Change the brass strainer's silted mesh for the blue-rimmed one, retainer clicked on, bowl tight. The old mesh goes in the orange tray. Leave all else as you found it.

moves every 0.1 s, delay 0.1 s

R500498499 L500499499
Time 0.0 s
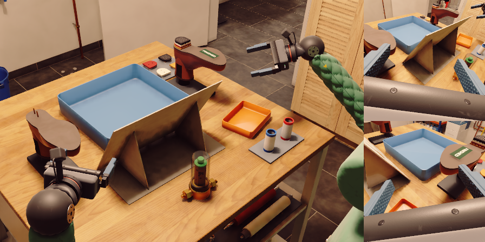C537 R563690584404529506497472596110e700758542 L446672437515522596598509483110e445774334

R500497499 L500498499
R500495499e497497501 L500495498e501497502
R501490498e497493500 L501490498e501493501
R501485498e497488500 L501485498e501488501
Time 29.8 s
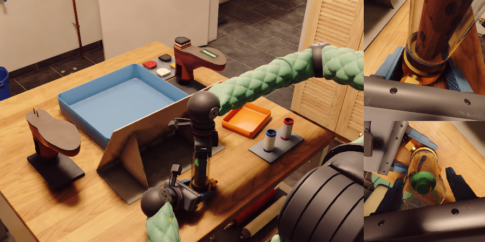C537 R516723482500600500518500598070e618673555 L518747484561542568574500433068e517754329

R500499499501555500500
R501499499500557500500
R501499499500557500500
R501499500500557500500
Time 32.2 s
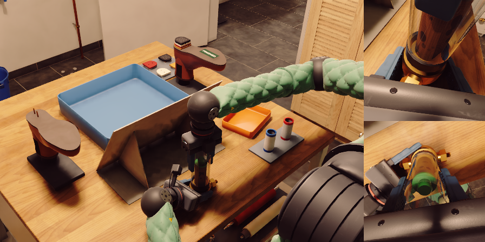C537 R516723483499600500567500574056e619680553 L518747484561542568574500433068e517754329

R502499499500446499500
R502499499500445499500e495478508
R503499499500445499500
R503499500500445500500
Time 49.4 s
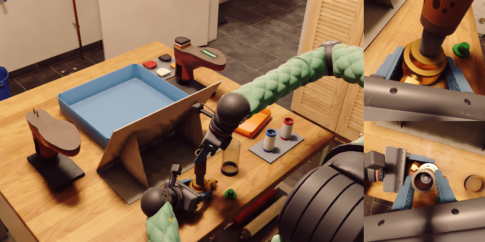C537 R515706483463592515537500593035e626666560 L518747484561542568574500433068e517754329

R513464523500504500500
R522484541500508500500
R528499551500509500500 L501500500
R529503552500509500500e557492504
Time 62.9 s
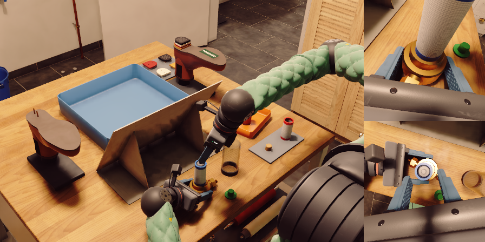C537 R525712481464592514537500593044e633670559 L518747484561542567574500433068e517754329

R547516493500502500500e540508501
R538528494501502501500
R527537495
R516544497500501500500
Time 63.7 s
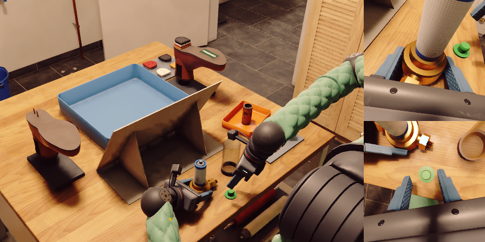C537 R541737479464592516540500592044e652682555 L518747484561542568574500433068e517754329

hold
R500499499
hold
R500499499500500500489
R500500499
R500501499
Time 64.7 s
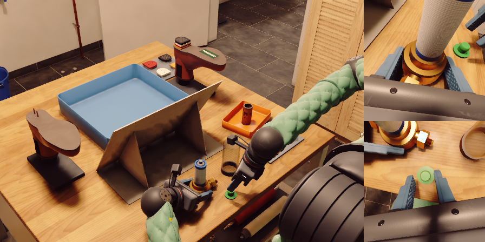C537 R540742479464592516541500591033e653684554 L518747484561542567574500433068e517754329

R499515499
R499512499
R500507499
R500503499
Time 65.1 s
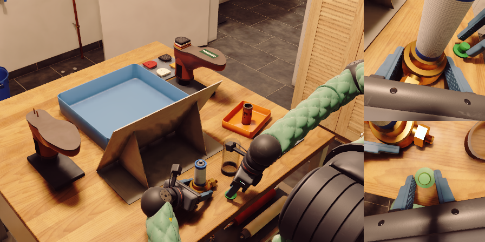C537 R540747479464592516541500591033e653687553 L518747484561542567574500433068e517754329

hold
R500500499
R500499499500500500467
hold
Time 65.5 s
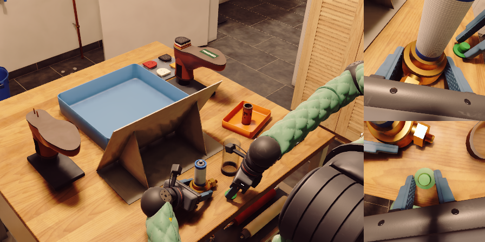C537 R540748479464592516541500591033e654687552 L518747484561542568574500433068e517754329

hold
R501499499
R501498499
R500492499e497494503
R500484499e496491505
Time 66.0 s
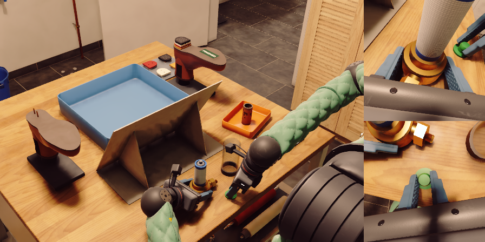C537 R540748479464592516541500591020e653686553 L518747484561542567574500433068e517754329

R500470499e495486507
R501459499e494483508
R500450499e491478510
R499449499e489478510
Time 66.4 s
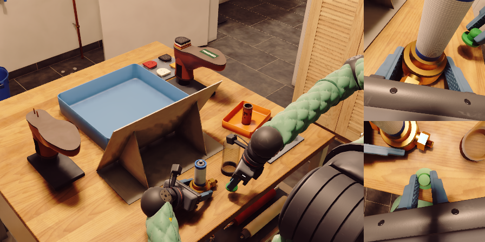C537 R540735480464592516541500591020e651680556 L518747484561542568574500433068e517754329

R494448499e484477509
R487453500e479479508
R473464502501499500500e470483506
R460477504501498500500
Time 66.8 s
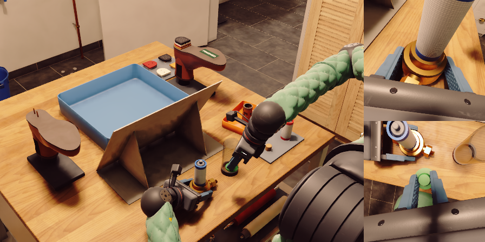C537 R536715480464592516541500591020e642671559 L518747484561542568574500433068e517754329

R454489504500497500500
R456496504
R468502502500498501500
R483506501
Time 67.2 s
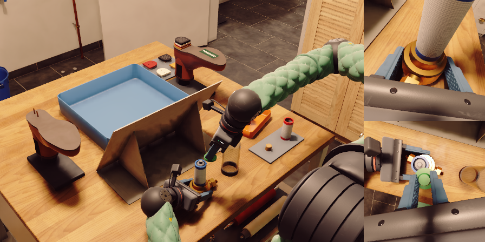C537 R518711482464592515538500593020e629670558 L518747484561542567574500433068e517754329

R495505500
hold
hold
hold
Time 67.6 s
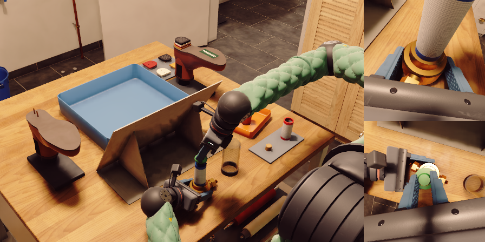C537 R515713482463592515537500593020e628671558 L518747484561542567574500433068e517754329

R500501499
R500503499
R500504499
R501504499
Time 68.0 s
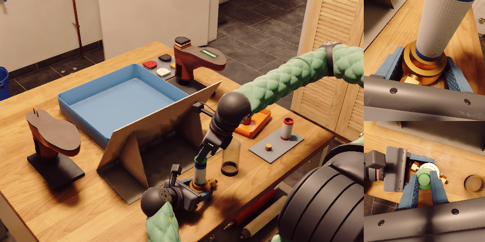C537 R515714482463592515537500593020e628672558 L518747484561542568574500433068e517754329

R501505499
R501506499e501500500
R500506499
R500505499
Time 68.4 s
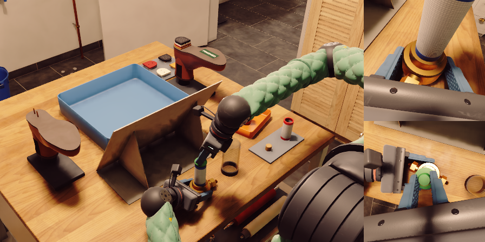C537 R515717483463592515537500593020e629672558 L518747484561542567574500433068e517754329

R500506499
R501507499
R500508499
R500508498
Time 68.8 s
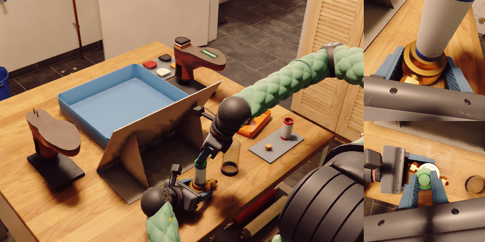C537 R515717483462591515537500593020e629673558 L518747484561542567574500433068e517754329

hold
R500508498
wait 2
R501504498
R501500498
R500498498
R500497498
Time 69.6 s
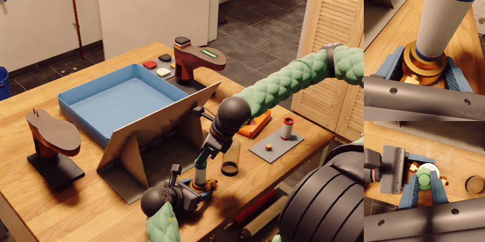C537 R515717483463592515537500593020e629673558 L518747484561542567574500433068e517754329

hold
R501496498
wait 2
R500496499500500500524
hold
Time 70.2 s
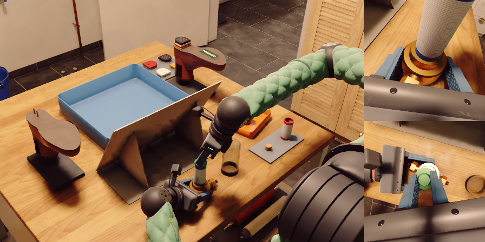C537 R515717483463592515537500593020e629673558 L518747484561542568574500433068e517754329

hold
R501498498
R501499499
R501492499
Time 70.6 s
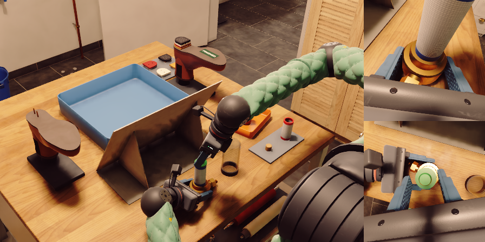C537 R515716482463592515537500593044e628672558 L518747484561542568574500433068e517754329

R501484500500499500532
R504478502500496499500
R508478506500493497500
R512485510501489495500
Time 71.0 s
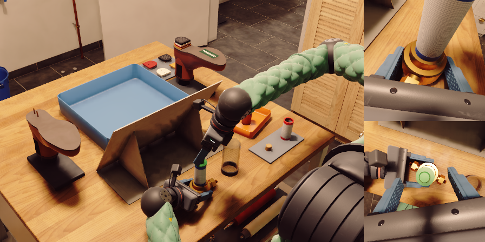C537 R517709484464593513532499595076e630668560 L518747484561542568574500433068e517754329

R514494512501485493500e516480508
R516500513501483492500
R516502514501483492500
R517503514501484492500
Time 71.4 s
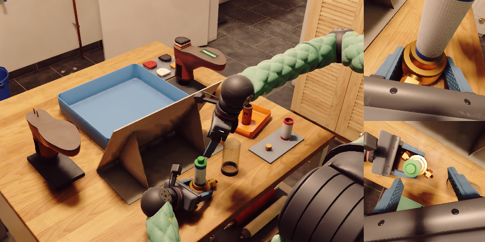C537 R524708490473596506506495600076e637660562 L518747484561542568574500433068e517754329

R517503514501484493500
R517502514500483493500
R517502514500483492500
R516502514501483492500
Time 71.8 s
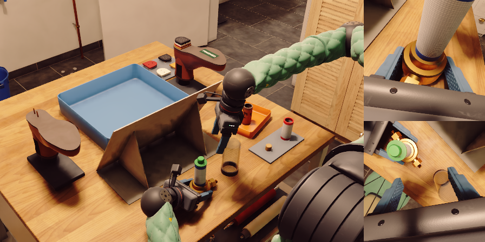C537 R531710496482598501482495598076e645656564 L518747484561542568574500433068e517754329

R516502514501483492500
R517502514501484492500e509488502
R517502515501484493500
R516502514501484493500
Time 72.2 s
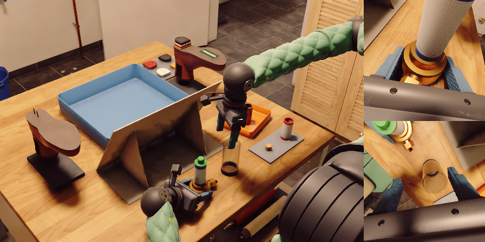C537 R537711502492600500461497592076e650651565 L518747484561542568574500433068e517754329

R515502513501485493500
R511501510501488494500
R507500506501493496500
hold
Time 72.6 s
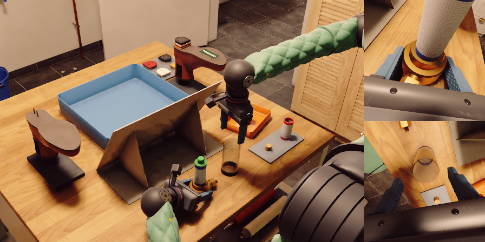C537 R542712507500600500446500584076e653649565 L518747484561542568574500433068e517754329

R501499499500499500500
hold
R501498499
R500498499
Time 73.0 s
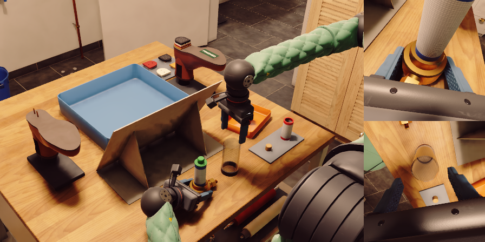C537 R542712507500600500445500583076e653649565 L518747484561542567574500433068e517754329

R500500499
R500503499
R500507499
R500513499
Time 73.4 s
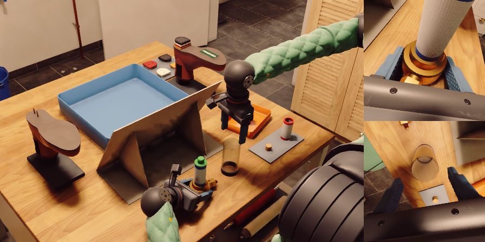C537 R542714507500600500445500583076e653649565 L518747484561542567574500433068e517754329

R501520499
R501525499
R501526499e498511498
R500525499
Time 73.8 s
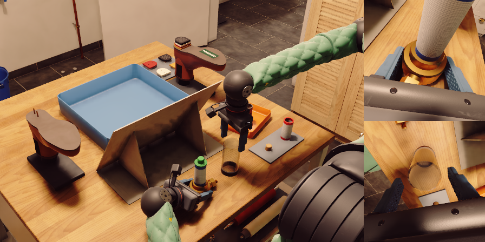C537 R542724507500600500445500583076e654654564 L518747484561542567574500433068e517754329

R500522499
R500516499
R500510499
R501505499
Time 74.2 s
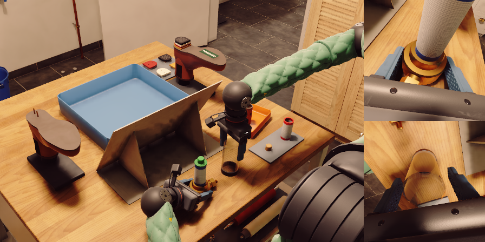C537 R542732507500600500445500583076e653657563 L518747484561542567574500433068e517754329

hold
hold
R500498499501500500460
R500498499501500500460
R500499498500500500460
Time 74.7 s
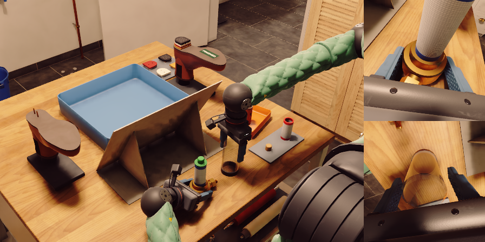C537 R543732508500600500445500583076e653657563 L518747484561542567574500433068e517754329

hold
R500499499500500500460
R500499499500500500490
R500498499500499500490
R500492499500497500490
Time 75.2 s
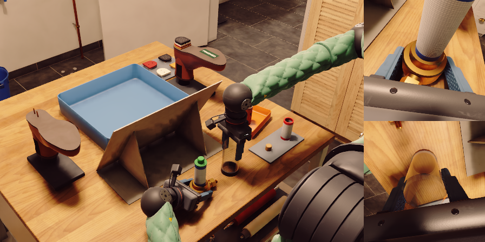C537 R543732507500600500444500583056e654658563 L518747484561542567574500433068e517754329

R500483499500494500500
R500470499500489500500
R500460498500484500500
R499453498501481500500e495474505
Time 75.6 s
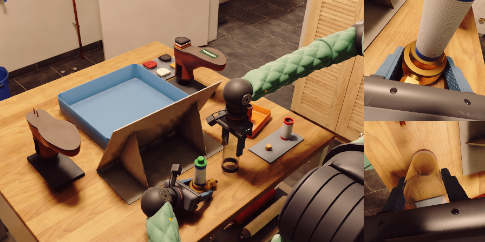C537 R542721508499600500432500574056e654652564 L518747484561542567574500433068e517754329

R498455497500481499500e494475505
R495457494500481499500e489477504
R493463491500481500500
R489467488500480500500
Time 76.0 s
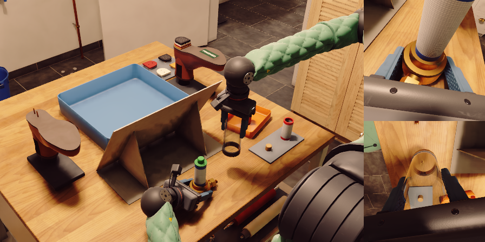C537 R541706506500600500417500555056e651642566 L518747484561542567574500433068e517754329

R486473486500481500500
R484480484500481500500
R483484482500481500500
R482488480500481500500
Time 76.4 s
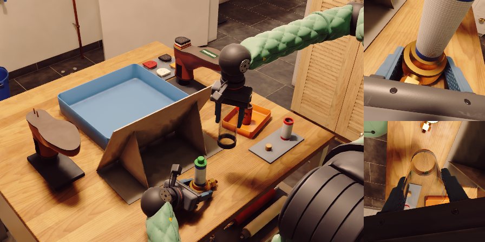C537 R535696501500600500404500529056e641638566 L518747484561542567574500433068e517754329

R479491478500481500500
R476494476500481500500
R475496474500481500500e459499494
R475498474500481500500e458498492
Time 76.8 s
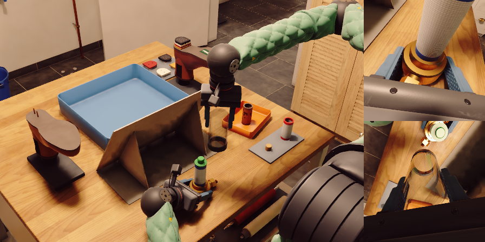C537 R526693492500600500400500502056e625637565 L518747484561542567574500433068e517754329

R476498475500482500500e461498492
R481499480500486501500
R488498487500491501500
R495499493
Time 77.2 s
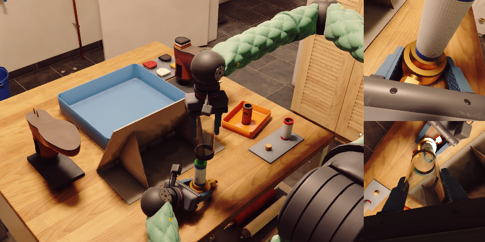C537 R516693483500600500402500478056e613637562 L518747484561542567574500433068e517754329

hold
R501499499500500500500
hold
R501499500
R501503500
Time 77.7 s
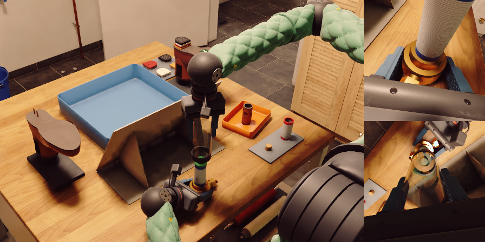C537 R516693482500600500403500477056e612637562 L518747484561542567574500433068e517754329

R501510501
R501522501
R501532500
R501538499
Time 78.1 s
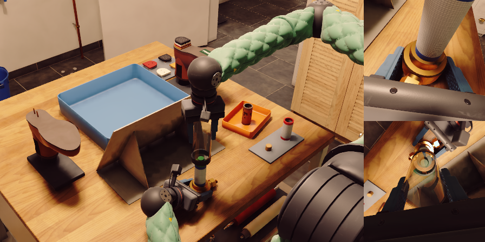C537 R516700483500600500403500477056e613642562 L518747484561542568574500433068e517754329

R501539499
R501534499
R501527499
R501519499
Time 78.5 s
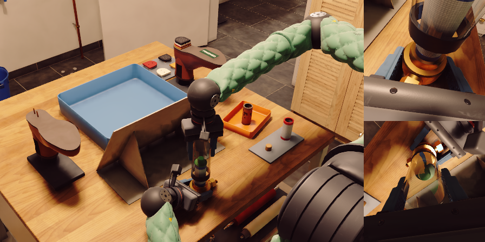C537 R516716482500600500403500477056e613650561 L518747484561542568574500433068e517754329

R501512500
R500508500
R500507499
R501505499
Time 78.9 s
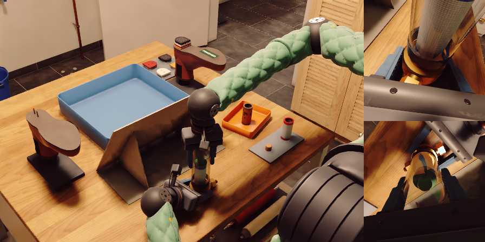C537 R516722483500600500403500477056e613653560 L518747484561542568574500433068e517754329

R501501499500501500500
R501500499500509500500
R501500499500521500500
R501500499500537500500e501510498
